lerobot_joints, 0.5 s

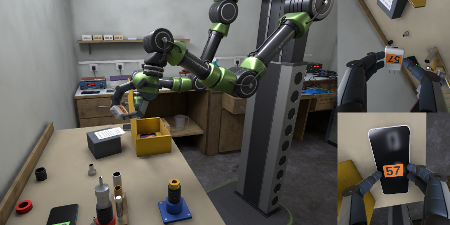R joints 16 14 88 39 -94 103, 559 -290 22, -1 -2 -100, -40 -92 2, 55, tips 0 -35 145, 12 36 147, -12 36 147. L joints -9 40 82 -11 -107 -48, 768 93 252, 60 -40 -70, -30 70 -65, 35, tips 0 26 145, 12 -26 146, -12 -26 147. Torso joints 652. Base. Camera 980 751 485, -47 -81 -34, -86 50 0
{"right_j1.pos": 16.1, "right_j2.pos": 13.5, "right_j3.pos": 87.7, "right_j4.pos": 38.8, "right_j5.pos": -94.0, "right_j6.pos": 102.5, "right_grip.pos": 43, "right_thumb_x.pos": 0.0, "right_thumb_y.pos": -35.4, "right_thumb_z.pos": 144.8, "right_index_x.pos": 11.5, "right_index_y.pos": 36.4, "right_index_z.pos": 146.6, "right_middle_x.pos": -11.5, "right_middle_y.pos": 36.5, "right_middle_z.pos": 146.6, "left_j1.pos": -8.7, "left_j2.pos": 39.5, "left_j3.pos": 81.9, "left_j4.pos": -10.9, "left_j5.pos": -106.9, "left_j6.pos": -47.6, "left_grip.pos": 28, "left_thumb_x.pos": 0.0, "left_thumb_y.pos": 25.9, "left_thumb_z.pos": 145.0, "left_index_x.pos": 11.5, "left_index_y.pos": -25.9, "left_index_z.pos": 146.4, "left_middle_x.pos": -11.5, "left_middle_y.pos": -26.2, "left_middle_z.pos": 146.5, "t1.pos": 652.0, "forward.pos": 0.0, "left.pos": 0.0, "turn_left.pos": 0.0}

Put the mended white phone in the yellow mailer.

{"right_j1.pos": 18.5, "right_j2.pos": 11.6, "right_j3.pos": 97.8, "right_j4.pos": 39.4, "right_j5.pos": -102.0, "right_j6.pos": 97.3, "right_grip.pos": 32, "right_thumb_x.pos": 0.0, "right_thumb_y.pos": -22.9, "right_thumb_z.pos": 141.9, "right_index_x.pos": 11.5, "right_index_y.pos": 25.4, "right_index_z.pos": 144.5, "right_middle_x.pos": -11.5, "right_middle_y.pos": 24.9, "right_middle_z.pos": 144.5, "left_j1.pos": -8.7, "left_j2.pos": 39.5, "left_j3.pos": 82.2, "left_j4.pos": -10.9, "left_j5.pos": -107.0, "left_j6.pos": -47.6, "left_grip.pos": 16, "left_thumb_x.pos": 0.0, "left_thumb_y.pos": 13.6, "left_thumb_z.pos": 141.5, "left_index_x.pos": 11.5, "left_index_y.pos": -15.7, "left_index_z.pos": 144.1, "left_middle_x.pos": -11.5, "left_middle_y.pos": -15.6, "left_middle_z.pos": 143.5, "t1.pos": 652.0, "forward.pos": 0.0, "left.pos": 0.1, "turn_left.pos": 0.0}
